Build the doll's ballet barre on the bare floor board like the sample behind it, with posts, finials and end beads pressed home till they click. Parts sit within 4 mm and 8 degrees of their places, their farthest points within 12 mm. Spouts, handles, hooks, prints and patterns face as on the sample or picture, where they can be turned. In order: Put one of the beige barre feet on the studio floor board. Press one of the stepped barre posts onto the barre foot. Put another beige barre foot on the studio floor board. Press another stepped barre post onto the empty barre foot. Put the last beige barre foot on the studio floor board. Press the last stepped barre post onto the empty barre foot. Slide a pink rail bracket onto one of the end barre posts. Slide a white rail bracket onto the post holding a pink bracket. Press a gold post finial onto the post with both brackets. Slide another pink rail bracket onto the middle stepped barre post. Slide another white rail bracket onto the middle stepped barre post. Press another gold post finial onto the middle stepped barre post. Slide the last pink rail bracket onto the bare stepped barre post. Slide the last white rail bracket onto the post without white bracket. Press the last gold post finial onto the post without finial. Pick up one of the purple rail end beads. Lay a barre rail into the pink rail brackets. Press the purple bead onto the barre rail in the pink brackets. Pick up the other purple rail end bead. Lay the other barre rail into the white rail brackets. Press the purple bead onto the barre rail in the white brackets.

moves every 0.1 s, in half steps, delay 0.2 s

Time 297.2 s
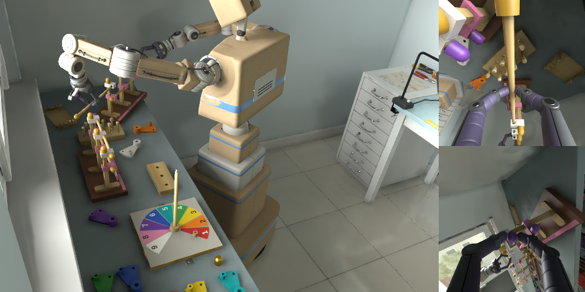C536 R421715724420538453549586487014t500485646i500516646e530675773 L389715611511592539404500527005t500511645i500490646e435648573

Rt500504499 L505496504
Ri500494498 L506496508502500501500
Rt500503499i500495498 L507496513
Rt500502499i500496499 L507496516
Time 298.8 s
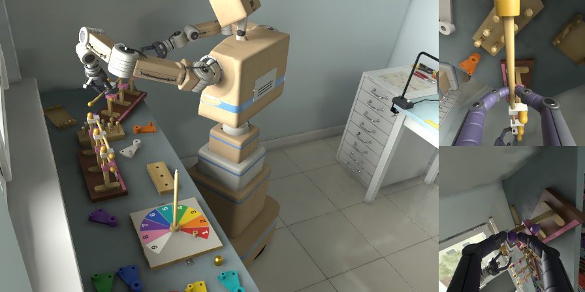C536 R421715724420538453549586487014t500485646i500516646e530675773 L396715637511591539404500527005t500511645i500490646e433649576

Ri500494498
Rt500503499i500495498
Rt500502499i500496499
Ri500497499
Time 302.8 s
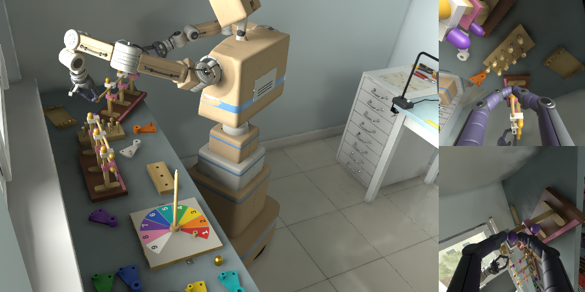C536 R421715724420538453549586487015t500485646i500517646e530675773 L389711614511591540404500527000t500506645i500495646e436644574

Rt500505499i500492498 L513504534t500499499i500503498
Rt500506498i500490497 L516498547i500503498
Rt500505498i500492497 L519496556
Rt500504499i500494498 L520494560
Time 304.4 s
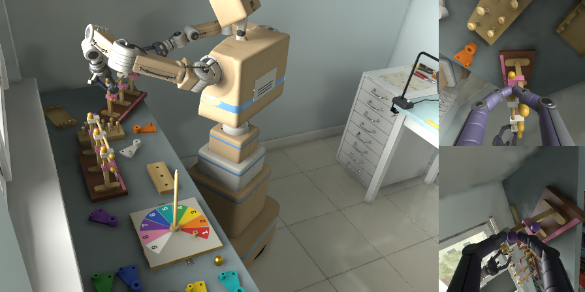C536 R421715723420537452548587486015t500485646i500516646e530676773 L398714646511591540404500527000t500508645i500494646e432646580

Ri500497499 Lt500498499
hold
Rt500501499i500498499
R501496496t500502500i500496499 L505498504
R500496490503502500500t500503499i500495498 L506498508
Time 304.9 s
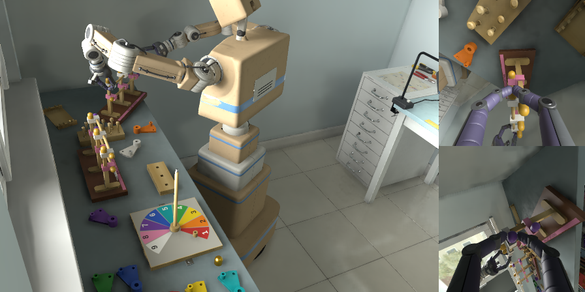C536 R421715723420537452548587486015t500484646i500516646e530676773 L398714646511591540404500527000t500508645i500494646e432646580

R500496487t500506498i500492497 L506496508
R500498487t500505498i500493498
R500498487t500504499i500494499
R500496487
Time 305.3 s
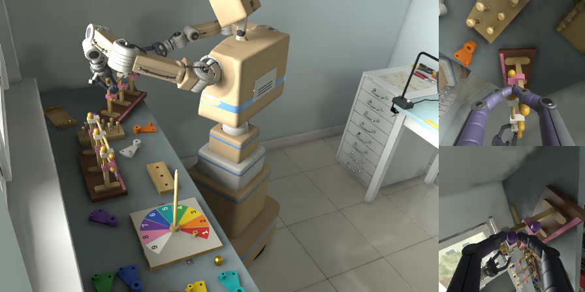C536 R421715721420538454548587487015t500485646i500516646e530675772 L399714647511591540404500527000t500508645i500494646e432646581

R500496490t500503499i500495498
Ri500496498
Rt500502499 Lt500496498i500505498
Ri500497499 Lt500486493i500520489
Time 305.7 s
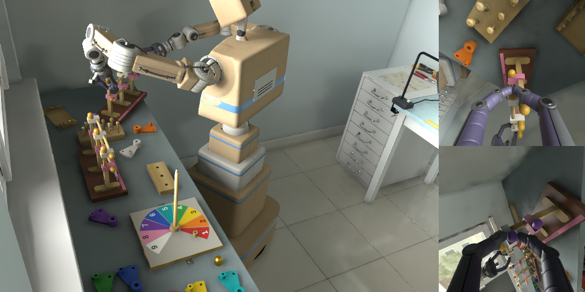C536 R420715719420538454548587487015t500485646i500516646e528676771 L399714647511591540404500527000t500508645i500494646e432646581

Ri500496499 Lt500480489i500528482
hold
Rt500504499i500494498 Lt500481490i500529483
Rt500505499i500494498 Lt500486493i500523488
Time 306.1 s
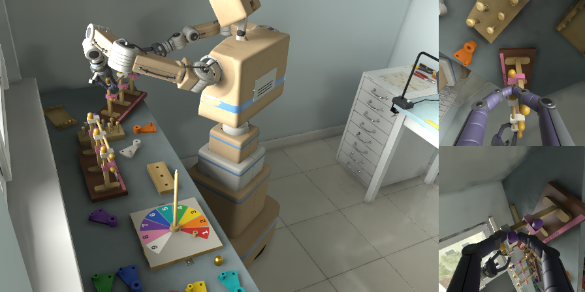C536 R420715719420538454548587487015t500484646i500516646e528676771 L399714647511591540404500527000t500506645i500495645e432646581

Rt500502499i500497499
Rt500499500i500499500 Lt500485493
Rt500497500i500502500 Lt500481490i500528483
Rt500496500i500505500 Lt500478488i500532479
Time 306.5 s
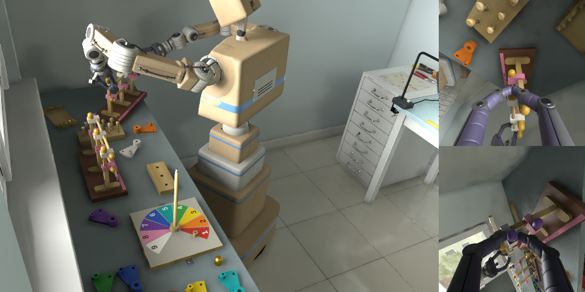C536 R420715719420538453548587487014t500485646i500516646e528676771 L399714647511591540404500527000t500506645i500495646e432646581

Rt500494500i500506500
Lt500485492i500525486
Li500524487
hold
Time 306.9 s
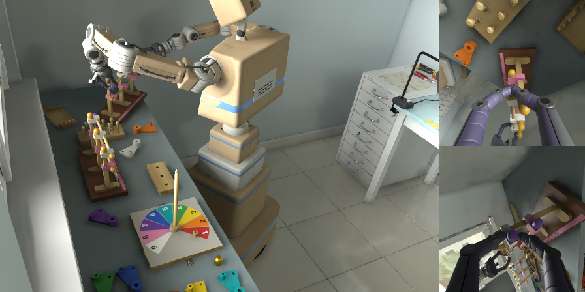C536 R420715719420538454548587487024t500479646i500520646e528676771 L399714647511591540404500527000t500505645i500495646e432646581

Lt500482490i500529482
Lt500479487i500533478
R505498504 Lt500476485i500537474
R506498508 Lt500473482i500540469
R508500512 Lt500471479i500543464
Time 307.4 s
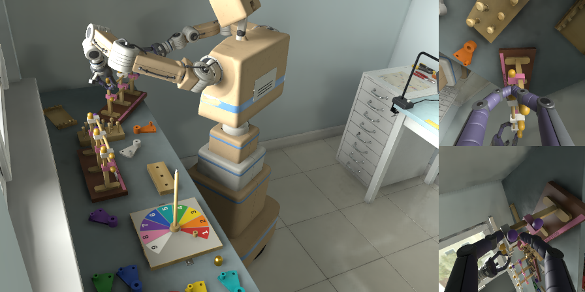C536 R420715719420538454548587487028t500477646i500522646e528676771 L399714647511591540404500527000t500505645i500495646e432646581

R509498518 Lt500475483i500538471
R509498520t500505500i500496500 Lt500480488i500532479
R508496519 Lt500483491i500528483
R506498512t500505500i500496500 Lt500480488i500533478
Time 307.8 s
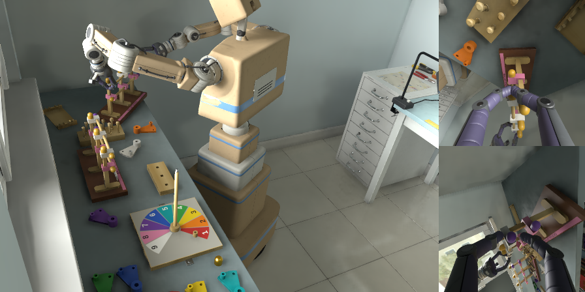C536 R421716722420538454548587487028t500478646i500522646e530676772 L399714647511591540404500527000t500504644i500495646e432646581

R505498507t500505500i500496500 Lt500476485i500537473
Rt500505500i500496500 Lt500473482i500540469
R503496500t500505500i500496500 Lt500471479i500543464
R503496497t500505500i500496500 Lt500470478i500544462
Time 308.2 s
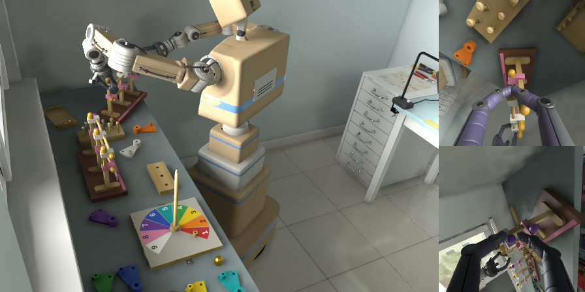C536 R422716724420538454548587487016t500484646i500517646e531676773 L399714647511591540404500527000t500505645i500495646e432646581

Rt500505500i500496500 Lt500475482i500539469
R503496497t500505500i500496500 Lt500481487i500532477
R503496497t500505500i500496500 Lt500488492i500524485
R501498493t500504500i500496500 L503498503t500494496i500515492
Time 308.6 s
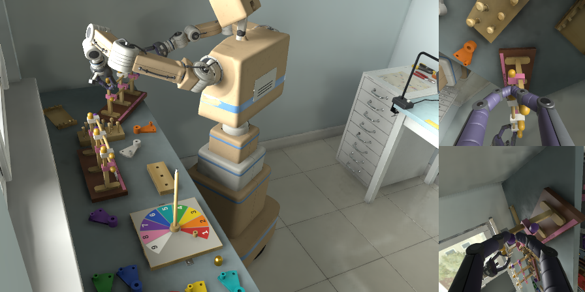C536 R422716723420538453548587487005t500491646i500512646e531676773 L399714647511591540404500527000t500504644i500495646e432646581

R499498489t500503500i500495500 L503498505t500500499i500504498
R497498485t500501500i500495500 L505498507t500502500i500500499
R497500485i500495500 L505498509t500496498i500507496
R498498483t500512494i500484492 L506498512t500483490i500526483
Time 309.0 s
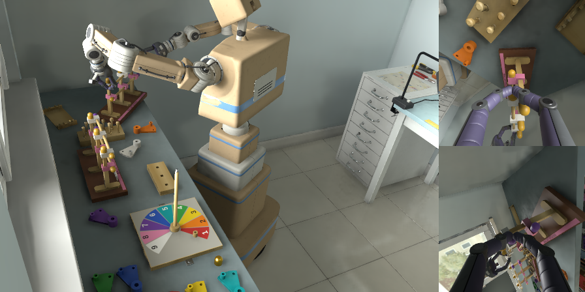C536 R421716722420538454548587487000t500494646i500509647e530676772 L399714647511591539404500527000t500508644i500495646e432646581

R498498480t500524485i500467478 L507498513t500471481i500540468
Rt500534475i500455461 L506496515t500470479i500543464
R501498480i500455462 Lt500471481
Rt500530478i500457464
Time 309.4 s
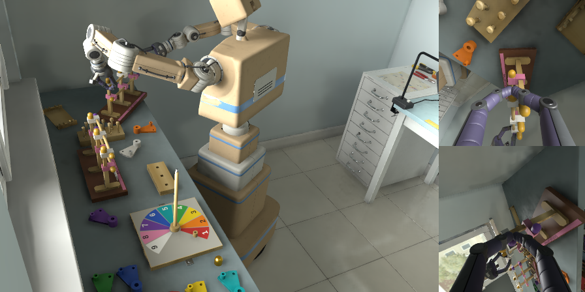C536 R420716722419538455548587487000t500497644i500507646e529676772 L399715648511591539403501526000t500505642i500495645e432647582

Lt500504503i500500502
R504498480
R505498484 L506494508t500502503i500501502
R511496493 L504492501
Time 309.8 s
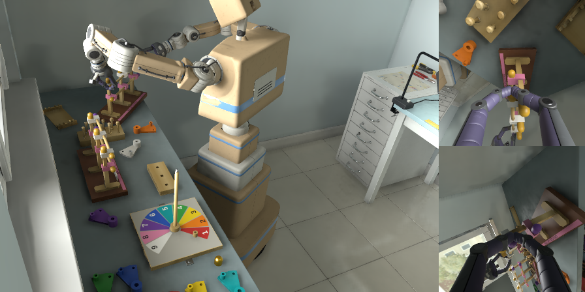C536 R420716722419538455548587487000t500498644i500507646e529676772 L399715648511591539403501526000t500506644i500494646e432647582

R511496499 L503492497t500497501
R508496499 L501494496t500493497i500515493
R507496503t500527481i500460468 L501496493t500479488i500533479
R507496511t500513492i500475484 L500498490t500470479i500545463
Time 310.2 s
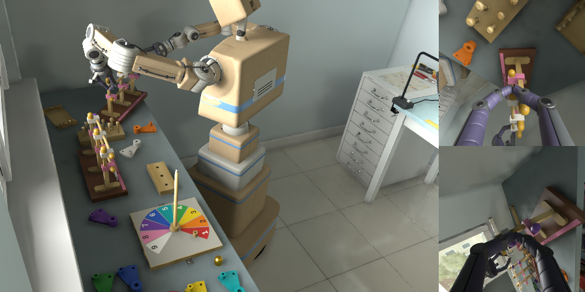C536 R421716722420538454548587487000t500498644i500507646e530676772 L399714647511591540404500527000t500507646i500494648e432646581

R513492516t500493500i500500498 L500490487t500471480i500543465
R523484519t500475502i500523501 L503474487t500469478i500545460
R539472524t500474502i500526501 L518466491502496501500
R556460533t500476502i500524502 L542472493505490504500
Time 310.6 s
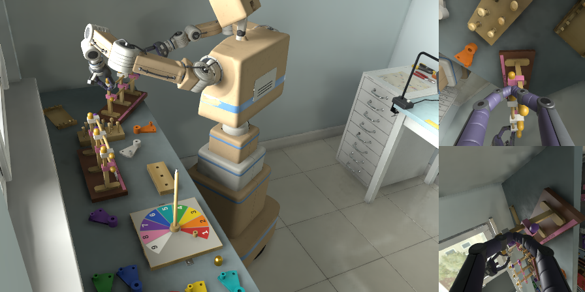C536 R423715725420538454548587487002t500490644i500509645e533675775 L398712644511591540404500527000t500504644i500495647e433646580

R560458534 L564488498507482503500t500470479e523518434
R548466526 L579510508509476505500
R530478517 L581530527512472504500t500475483i500540468
L572542554515470504500t500481487i500533476
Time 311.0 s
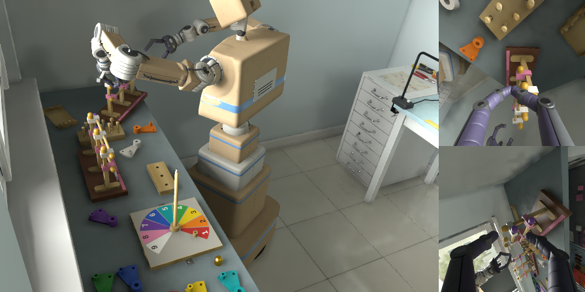C536 R433708731420538454548587487048t500467646i500532647e541671781 L407709644505590544402497517000t500504644i500495647e436647570

L560546575516470503500t500487492i500525484
R502498501 L549548586516472503500t500493495i500516490
L542550591519472502500t500500499i500506497e465502565
L537550594519472502500t500502500i500501499
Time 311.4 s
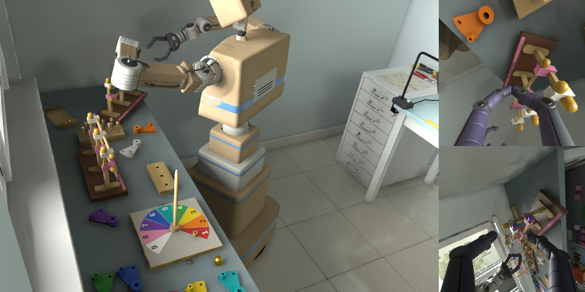C536 R436706732420538454548587487050t500466646i500533647e545670783 L421719656491585552400493494000t500506644i500496646e437654565

L532550593519474502500
L531552595519474502500t500500499
L531552595519474502500
L531554595522476502500e479544624
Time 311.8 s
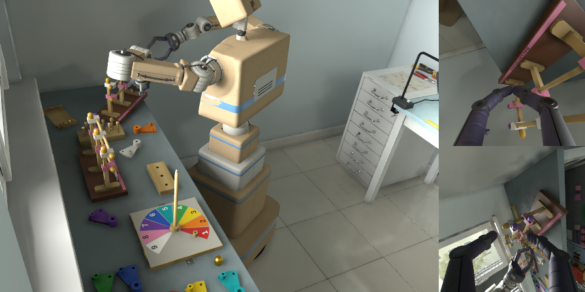C536 R436706732420538454548587487050t500466646i500533647e545670783 L428731678477576560404494471000t500509645i500495646e427657587

Re497494497 L528556592522478502500t500495498i500508496e492556617
L525558587519480502500t500505501i500497501e501570607
L517552571514484501500t500503501
L509544546509490502500
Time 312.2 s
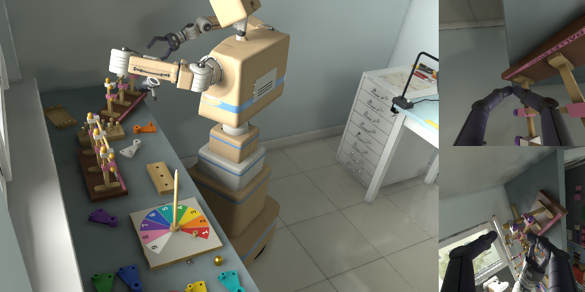C536 R436706732420538454548587487050t500466646i500533647e545669783 L433743698466567566411498455000t500509644i500495646e425668612

L503530525t500501501i500499501
L500514510t500500501i500501500
Lt500499501
Lt500495497i500512494
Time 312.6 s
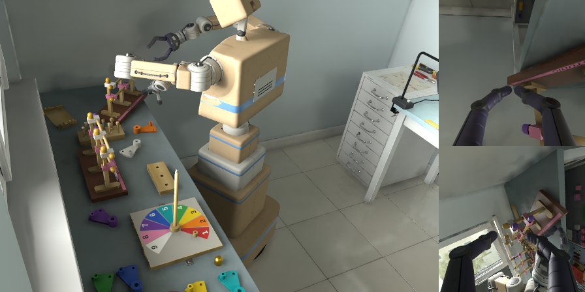C536 R436706732420538453548587487050t500466646i500533647e545669783 L434749705462564566413500451003t500512645i500493647e426675619

Lt500481490i500530481
Lt500471481i500542466
Lt500475484i500535471
Lt500482489i500527480
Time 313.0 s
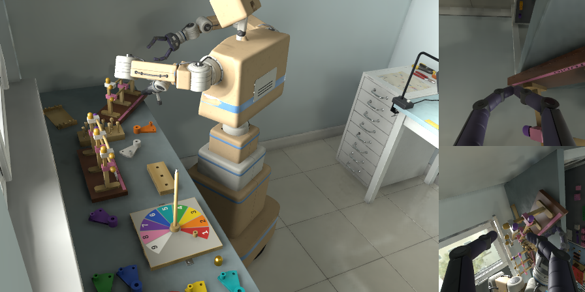C536 R436706732420538453548587487050t500466646i500533647e545669783 L434750705462564567413500451000t500509644i500499644e426676619

Lt500489493i500519488
Lt500496497i500510494
Lt500502500i500500499
R500498497 Lt500504501i500496501
hold
L500498497
Lt500489495i500515492
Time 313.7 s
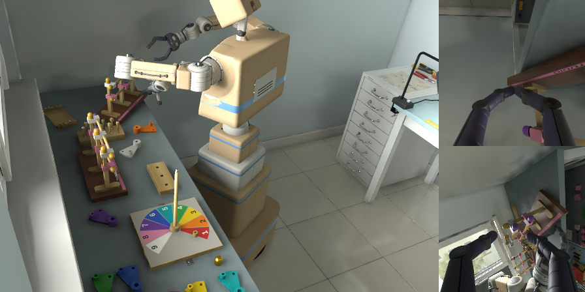C536 R436706732420538453548587487050t500466646i500533647e545669782 L434750705462564567413500451000t500512644i500497644e426676619

L501496498t500476487i500531477
Lt500470481i500539466
Lt500475483i500534470
Lt500481488i500527479
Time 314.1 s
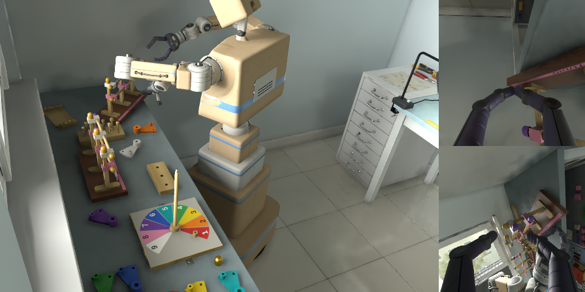C536 R435706732420538453548587487050t500466646i500533647e545669782 L434750705462564567413500451000t500510643i500499643e426675619

Lt500488493i500520487
Lt500494496i500511493
Lt500500499i500502499
Lt500506502i500494503
Li500494503
hold
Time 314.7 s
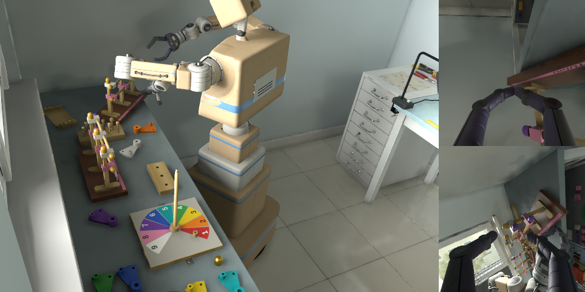C536 R435706732420538453548587487050t500466646i500533647e545669782 L434750705462564567413500451000t500512642i500499643e426675619

Lt500490495i500513492
Lt500476487i500532477
Lt500469481i500540466
Lt500477487i500530476
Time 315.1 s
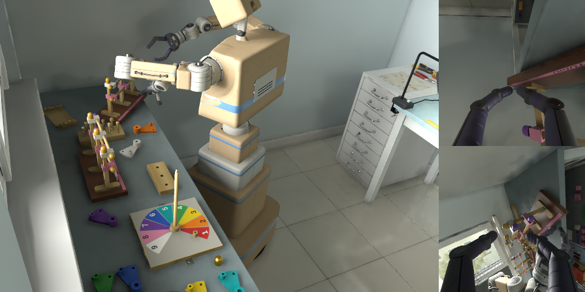C536 R435706732420538453548587487050t500466646i500533647e545669782 L434750705462564567413500451002t500514643i500496644e426675619

Lt500484491i500523484
Lt500491495i500515491
Lt500497498i500506497
Lt500504501i500497502
Lt500506502i500493504
hold
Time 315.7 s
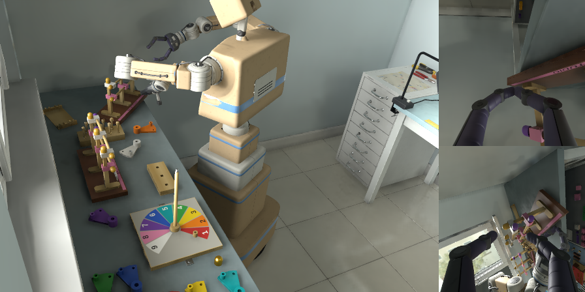C536 R435706732420538453548587487050t500466646i500533647e545669782 L434750705462564567413500451000t500511642i500499642e426675619

Lt500498500i500503499
Lt500482492i500524485
Lt500470483i500539468
Lt500472482i500536468
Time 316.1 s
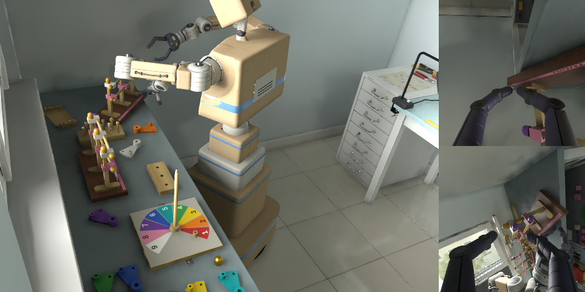C536 R435706732420538453548587487050t500466646i500533647e545669782 L434750705462564567413500451005t500516644i500494645e426675619

Lt500477485i500531473
Lt500483490i500524482
Lt500490494i500517489
Lt500496498i500508495
Lt500503500i500499500
Lt500507502i500493503
Li500493503
